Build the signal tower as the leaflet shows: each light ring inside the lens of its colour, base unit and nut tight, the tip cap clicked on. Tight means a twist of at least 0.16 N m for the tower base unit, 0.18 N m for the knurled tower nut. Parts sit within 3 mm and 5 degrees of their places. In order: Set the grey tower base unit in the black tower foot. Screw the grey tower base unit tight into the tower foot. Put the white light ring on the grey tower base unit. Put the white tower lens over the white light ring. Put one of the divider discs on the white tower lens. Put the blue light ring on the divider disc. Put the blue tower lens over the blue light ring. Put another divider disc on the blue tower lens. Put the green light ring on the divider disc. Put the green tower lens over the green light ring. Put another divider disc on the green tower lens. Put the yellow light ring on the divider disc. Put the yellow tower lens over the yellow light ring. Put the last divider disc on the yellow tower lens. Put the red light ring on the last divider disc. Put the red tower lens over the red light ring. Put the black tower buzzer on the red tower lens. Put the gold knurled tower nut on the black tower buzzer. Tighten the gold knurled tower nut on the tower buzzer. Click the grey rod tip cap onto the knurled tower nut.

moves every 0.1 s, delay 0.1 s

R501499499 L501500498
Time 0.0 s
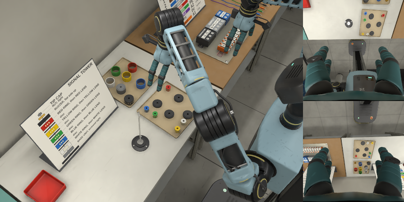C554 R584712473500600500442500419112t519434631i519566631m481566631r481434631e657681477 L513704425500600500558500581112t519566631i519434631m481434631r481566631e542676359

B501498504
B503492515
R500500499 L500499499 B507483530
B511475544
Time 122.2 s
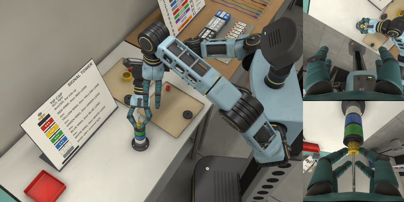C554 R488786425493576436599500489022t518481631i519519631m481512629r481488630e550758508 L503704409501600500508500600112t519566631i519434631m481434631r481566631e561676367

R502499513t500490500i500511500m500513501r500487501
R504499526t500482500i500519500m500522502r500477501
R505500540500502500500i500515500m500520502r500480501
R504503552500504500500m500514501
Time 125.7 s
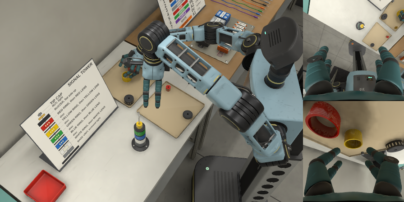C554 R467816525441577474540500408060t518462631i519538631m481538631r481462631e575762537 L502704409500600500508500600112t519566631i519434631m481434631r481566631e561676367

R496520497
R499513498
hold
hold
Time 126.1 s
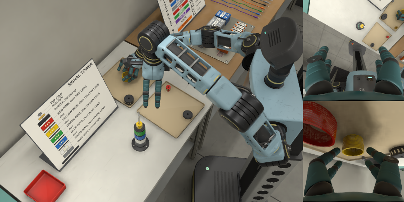C554 R465822524441576474540500408060t518462631i519538631m481538631r481462631e573764534 L503704409500600500508500600112t519566631i519434631m481434631r481566631e561676367

hold
hold
Rt500506500i500494500m500494500r500506500
Rt500512500i500488500m500488500r500512500
Rt500505500i500496500m500495500r500505500
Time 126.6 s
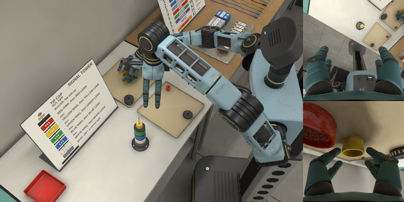C554 R465822524441577474540500408050t518467631i519533631m481533631r481467631e573764534 L503704409501600500508500600112t519566631i519434631m481434631r481566631e561676367

Rt500504499i500493499m500493499r500507499
Rt500503499i500493499m500495499r500506499
Rt500505499i500492498m500493498r500507499
Rm500495499
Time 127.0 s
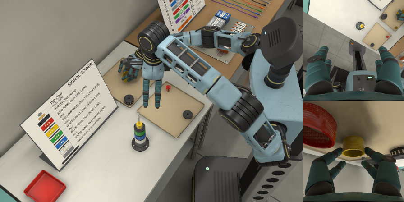C554 R465822524441577474540500408045t518469631i519530631m481526630r481474630e573764534 L502704409501600500508500600112t519566631i519434631m481434631r481566631e561676367

R501496499t500506500i500492499r500503500
R501486499
R501472498500499500500
R503456493500498500500
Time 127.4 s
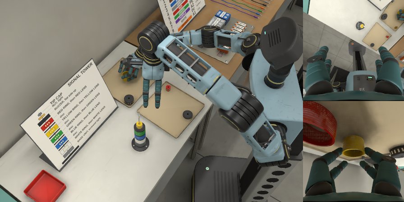C554 R465819524441577474540500408044t518470631i519531631m481523630r481477630e574763535 L502704409501600500508500600112t519566631i519434631m481434631r481566631e561676367

R504445484500496500500
R508443466500491500500
R512446448500486500500
R515449434500482500500
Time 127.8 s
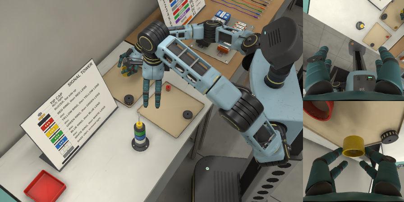C554 R467802516443577470546500411044t518470631i519531631m481523630r481477630e575758539 L503704409501600500508500600112t519566631i519434631m481434631r481566631e561676367

R516451428500481500500
R517452425499480500500
R517453424499480500500
R517453424499480500500
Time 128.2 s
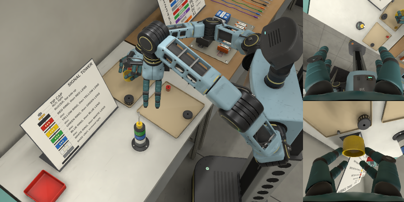C554 R472787493450576459563500423044t518470631i519531631m481523630r481477630e572755538 L502704409501600500508500600112t519566631i519434631m481434631r481566631e561676367

R517453424500480500500
R517453424500480500500
R517453425500480500500
R518453425500480500500
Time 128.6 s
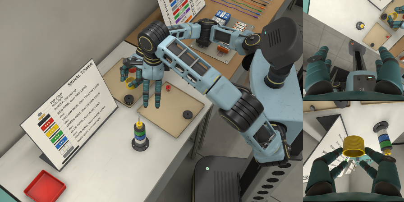C554 R477772469460577450578501438044t518470631i519531631m481523630r481477630e564753532 L502704409501600500508500600112t519566631i519434631m481434631r481566631e561676368

R518453425499480500500
R518455426500481500500
R517460428500482500500
R516470433500486500500
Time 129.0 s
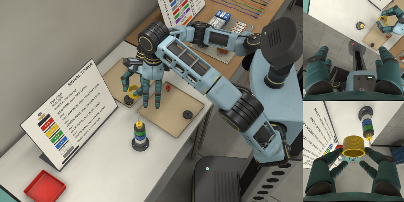C554 R483758445472577443590500456044t518470631i519531631m481523630r481477630e553747521 L502704409501600500508500600112t519566631i519434631m481434631r481566631e561676367

R514482440499491500500
R512492450499495500500
R510498460
R507500474
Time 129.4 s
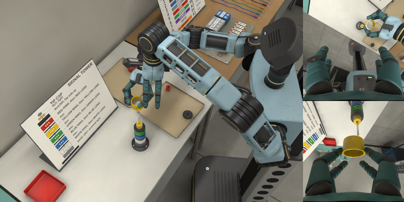C554 R486754428477577440593500463044t518470631i519531631m481523630r481477630e547745511 L502704409501600500508500600112t519566631i519434631m481434631r481566631e561676367

hold
hold
hold
hold
hold
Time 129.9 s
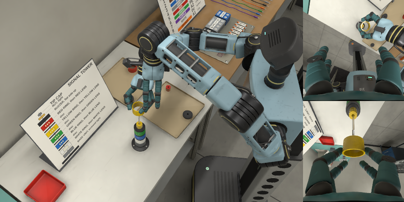C554 R487754424477576440593500464044t518470631i519531631m481523630r481477630e546745509 L502704409501600500508500600112t519566631i519434631m481434631r481566631e561676367

hold
R502500501
hold
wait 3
R501504500
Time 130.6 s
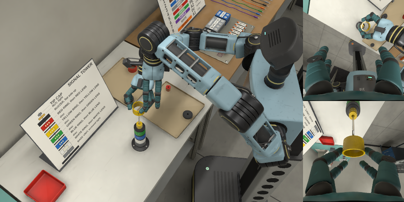C554 R487754425477576440593500464044t518470631i519531631m481523630r481477630e546745510 L502704409501600500508500600112t519566631i519434631m481434631r481566631e561676367

R501510500
R501517500
R501524501
R501537501
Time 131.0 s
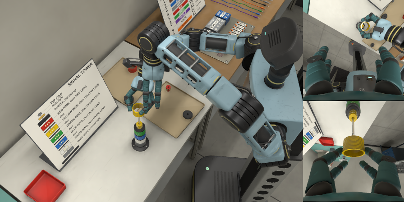C554 R487759425477576440593500464044t518470631i519531631m481523630r481477630e547747510 L502704409501600500508500600112t519566631i519434631m481434631r481566631e561676367

R501550500
R501560500
R501561500
R502551500
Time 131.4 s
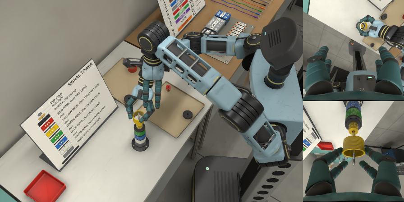C554 R487776425477576440593500464044t518470631i519531631m481523630r481477630e550755512 L502704409501600500508500600112t519566631i519434631m481434631r481566631e561676367

R502537500
R502521500
hold
hold
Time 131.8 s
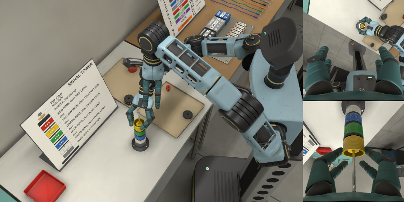C554 R487786425477576440593500464044t518470631i519531631m481523630r481477630e552759512 L502704409501600500508500600112t519566631i519434631m481434631r481566631e561676367

hold
Rt500503499i500494499
R501499500t500501500i500498500
Rt500499500i500501500m500501500r500499500
R502499503t500497500i500503500m500504500r500496500
R506499512t500495500i500505500m500506500r500494500
R511499524t500492500i500509500m500512501r500487501
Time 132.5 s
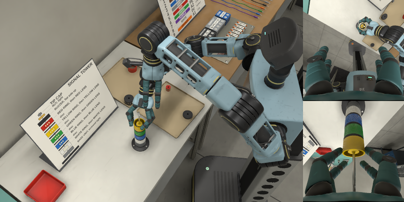C554 R488786426477576440593500464050t518467631i519534631m481526630r481474630e552759513 L502704409501600500508500600112t519566631i519434631m481434631r481566631e561676367

R519501537500498500500t500495500i500504500
R527505545500495500500m500508501
R540514548501488500500r500496500
R552522547501481500500
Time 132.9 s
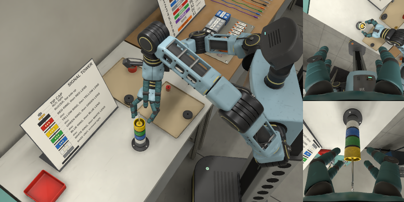C554 R495787439479576439595501468060t518462631i519538631m481536631r481464631e560760525 L503704409501600500508500600112t519566631i519434631m481434631r481566631e561676367

R563530545501474499500m500502500
R569533543500470499500m500501500r500499500
R572535542500468499500
R573536542500467499500
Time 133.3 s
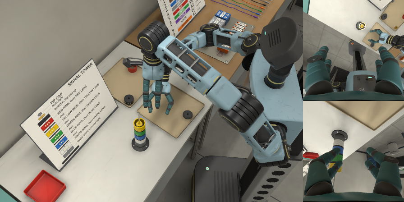C554 R516797453497577436600501496060t518462631i519538631m481537631r481463631e576761537 L503704409501600500508500600112t519566631i519434631m481434631r481566631e561676367

R572536541500467499500
R569535540500468499500
R559529533500473499500
R546522526500479499500
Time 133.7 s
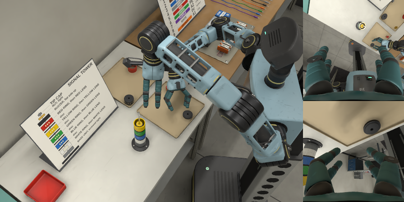C554 R538808466518577438596501529060t518462631i519538631m481537631r481463631e589758545 L503704409501600500508500600112t519566631i519434631m481434631r481566631e561676368

R529513516500487499500
hold
hold
hold
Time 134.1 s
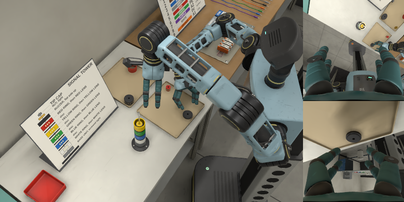C554 R545812470525576441592501540060t518462631i519538631m481537631r481463631e592757547 L503704409501600500508500600112t519566631i519434631m481434631r481566631e561676368

R501500499
hold
hold
hold
R501500498
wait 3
R503508492
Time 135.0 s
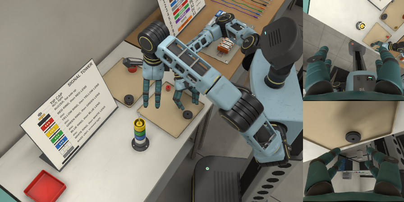C554 R545812470526576441592500540060t518462631i519538631m481537631r481463631e592757546 L503704409501600500508500600112t519566631i519434631m481434631r481566631e561676368

R506518486
R507527483
R507530485501500500500
R505528489
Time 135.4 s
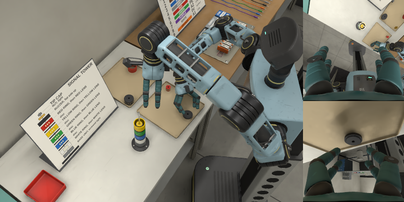C554 R546819465526576441592500540060t518462631i519538631m481537631r481463631e591761544 L503704409501600500508500600112t519566631i519434631m481434631r481566631e561676368

R504524493
R503516496
hold
hold
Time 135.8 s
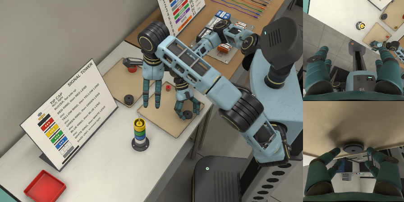C554 R547825464526577441592500540060t518462631i519538631m481537631r481463631e590764543 L503704409501600500508500600112t519566631i519434631m481434631r481566631e561676368

hold
Rt500506500i500494500m500494500r500506500
Rt500512500i500488500m500488500r500512500
hold
Rt501503499i500492499m500495499r500505499
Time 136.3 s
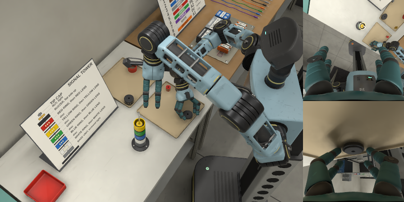C554 R547825464526577441592500540051t518468631i519535632m481530631r481470631e590764543 L503704409500600500508500600112t519566631i519434631m481434631r481566631e561676368

Rt501504499i500490499m500494499r500506499
Rt500504499i500489498m500495499r500505499
hold
R500498499
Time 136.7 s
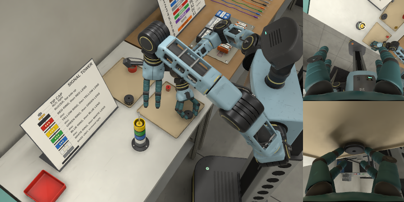C554 R547825464526577442592500540046t518471631i519533631m481524630r481476630e590764543 L503704409500600500508500600112t519566631i519434631m481434631r481566631e561676368

R500487499
R499472499
R496454496500501500500
R490442492500504500500
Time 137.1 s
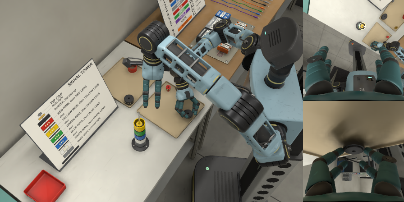C554 R547820464526577441592500540045t518470631i519531631m481522630r481478630e590761544 L502704409501600500508500600112t519566631i519434631m481434631r481566631e561676368

R477437482499508500500
R463436473499512500500
R452436466499515500500
R447437463500516500500
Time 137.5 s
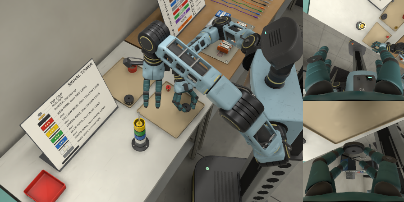C554 R539801458520577439595500532045t518470631i519531631m481522630r481478630e583760542 L503704409500600500508500600112t519566631i519434631m481434631r481566631e561676368

R446437462500517500500
R447437462500518500500
R447437462499518500500
R447437462499518501500
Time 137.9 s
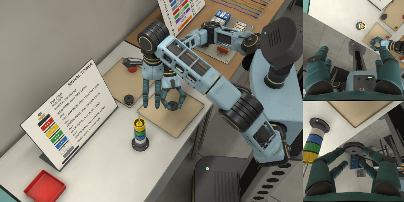C554 R521781447509577437599499513045t518470631i519531631m481522630r481478630e566758532 L502704409500600500508500600112t519566631i519434631m481434631r481566631e561676368

R447439462499517501500
R447443463500516501500
R449457464500513501500
R452472466500510501500
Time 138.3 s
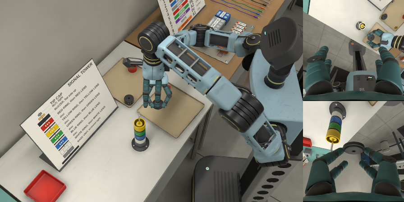C554 R503762435498577436600499496045t518470631i519531631m481522630r481478630e552749519 L502704409500600500508500600112t519566631i519434631m481434631r481566631e561676367

R459487470
R467496476
R479500485
hold
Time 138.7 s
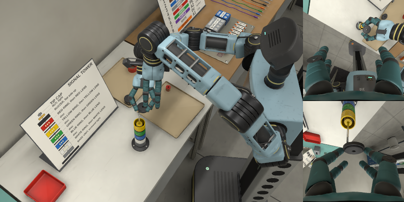C554 R490757426494577436599499490045t518470631i519531631m481522630r481478630e545744507 L502704409500600500508500600112t519566631i519434631m481434631r481566631e561676367

hold
hold
hold
hold
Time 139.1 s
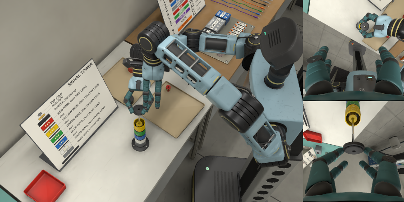C554 R488758425493577436599500489045t518470631i519531631m481522630r481478630e545744507 L503704409500600500508500600112t519566631i519434631m481434631r481566631e561676367

hold
R500504500
R500508500
R500513500
R501517500
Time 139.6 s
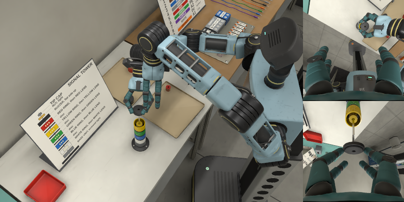C554 R488759425493577436599500489045t518470631i519531631m481522630r481478630e545745507 L502704409501600500508500600112t519566631i519434631m481434631r481566631e561676367

R501528500
R501539500
R501547500
R501549500
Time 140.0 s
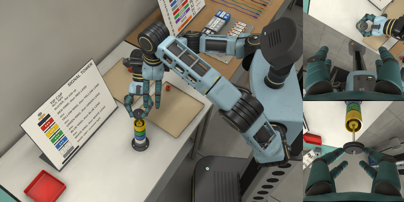C554 R488769425493577436599500489045t518470631i519531631m481522630r481478630e547750508 L503704409501600500508500600112t519566631i519434631m481434631r481566631e561676367

R502541500
R502529500
R502515500
hold
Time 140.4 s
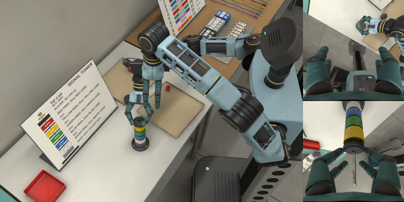C554 R488781425493577436599500489045t518470631i519531631m481522630r481478630e549755508 L502704409501600500508500600112t519566631i519434631m481434631r481566631e561676367

R501502500
hold
Rt500505499i500493499m500499500r500501500
hold
Rt500503500i500496500
R501499500t500499500i500499500m500501500r500499500
Rt500497500i500502500m500503500r500497500
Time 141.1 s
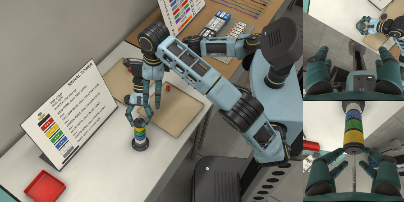C554 R488782425493577436599500489047t518469631i519532631m481522630r481478630e549756508 L503704409501600500508500600112t519566631i519434631m481434631r481566631e561676367

Rt500496500i500504500m500505500r500495500
R502499507t500492500i500509500m500513501r500487501
R503499518t500495500i500507500m500513501r500487501
R506499531i500502500
R508501542500501500500
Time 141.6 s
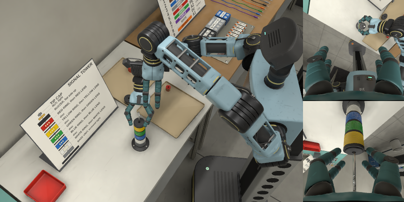C554 R488782428493577436599500489060t518463631i519539631m481534631r481466631e550756512 L502704409501600500508500600112t519566631i519434631m481434631r481566631e561676367

R513505551500504500500t501500500m500503500
R519512559500508500500
R527519563500512500500r500499500
R533524566500515500500
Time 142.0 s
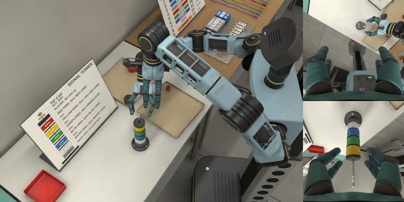C554 R492784444489577437599500483059t519463631i519538631m481537631r481463631e560758526 L502704409501600500508500600112t519566631i519434631m481434631r481566631e561676367

R537528568500517499500
R538529568500518499500
R538530568500518499500
R538530568500518499500
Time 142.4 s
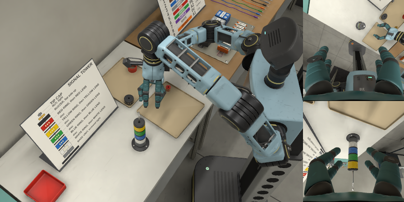C554 R503793466477576440594501465059t519463631i519538631m481537631r481463631e582756543 L503704409501600500508500600112t519566631i519434631m481434631r481566631e561676367

R539530568500518499500
R539529568500518499500
R538529567501518499500
R537528565501518500500
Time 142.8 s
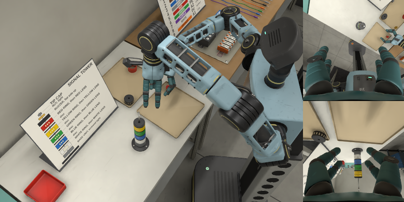C554 R514803488465576445585500447059t519463631i519538631m481537631r481463631e603743552 L503704409501600500508500600112t519566631i519434631m481434631r481566631e561676368

R533525559501516500500
R527520548501513500500
R518513533501509500500
R510507518
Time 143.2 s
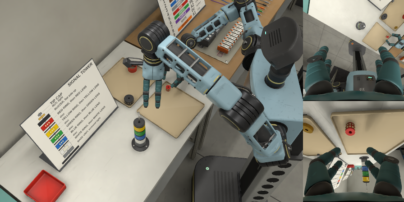C554 R524810506456576452574500433059t519463631i519538631m481537631r481463631e612730553 L503704409501600500508500600112t519566631i519434631m481434631r481566631e561676368

hold
hold
hold
hold
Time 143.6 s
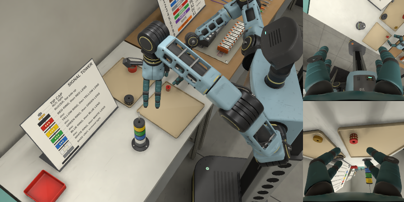C554 R526812510455577454572500431059t519463631i519538631m481537631r481463631e613729553 L502704409501600500508500600112t519566631i519434631m481434631r481566631e561676368

R496506493t500511500i500488500m500489500r500511500
R491513488500500499500t500503500i500495500m500495500r500505500
R489521485t500503500
R490524487t500505500i500495500m500495500r500505500
R494524492t500505500
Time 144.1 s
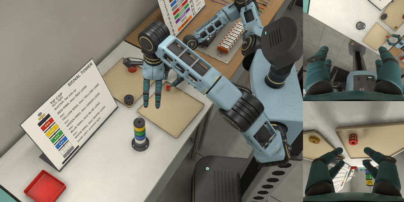C554 R523816506456577454572500431048t519468631i519532631m481532631r481469631e609736553 L503704409500600500508500600112t519566631i519434631m481434631r481566631e561676368

R497520495t500505500m500495500r500505500
R499514497t500503499i500495499m500495499r500505499
R500507498t500505499i500492498m500492498r500508498
Rt500501500i500499500m500499500r500501500
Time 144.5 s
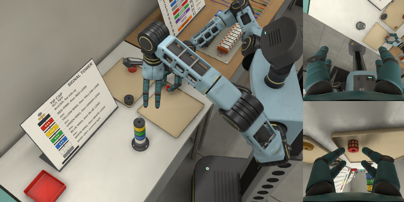C554 R521823505456577454572500431036t519474631i519526631m481526631r481475631e607741553 L503704409500600500508500600112t519566631i519434631m481434631r481566631e561676368

Rr500498501
Rm500503501
Rt500499500
Rt500512500i500488500m500489500r500512500
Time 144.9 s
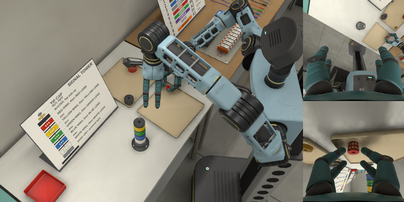C554 R521823505456577454572500431035t519475631i519525631m481525631r481474631e607741553 L503704409501600500508500600112t519566631i519434631m481434631r481566631e561676368

R501498499500500501500t500512500
Rt500506500i500494500m500494500r500506500
Rt500502499i500494498m500495499r500505498
Rt500502498i500492497m500497498r500504498
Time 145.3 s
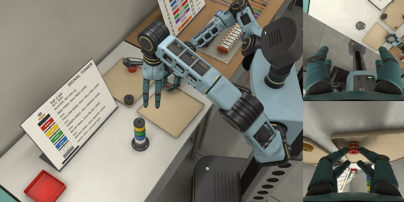C554 R521823505455577454572500431021t519482632i519519632m481516631r481484631e608741553 L503704409501600500508500600112t519566631i519434631m481434631r481566631e561676368

Rt500506498i500490497m500494498r500507498
hold
hold
R501492499
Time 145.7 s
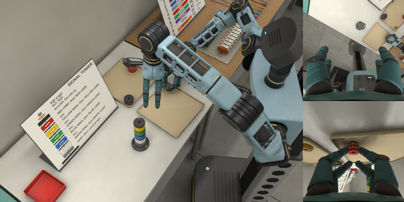C554 R521823505455577454572500431020t519482631i519518632m481511629r481491629e608741553 L503704409501600500508500600112t519566631i519434631m481434631r481566631e561676368

R501480499
R499463496
R497449490500499500500
R491442477500496500500
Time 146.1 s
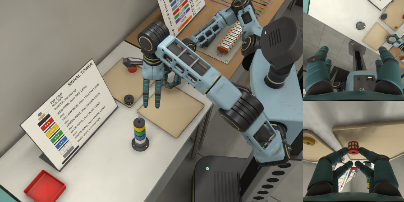C554 R521814504455577454572500431020t519482631i519518632m481511629r481491629e609736553 L503704409501600500508500600112t519566631i519434631m481434631r481566631e561676368

R484441460500493500500
R478443446500491500500
R474445438500490500500e460537493
R472446434499489500500
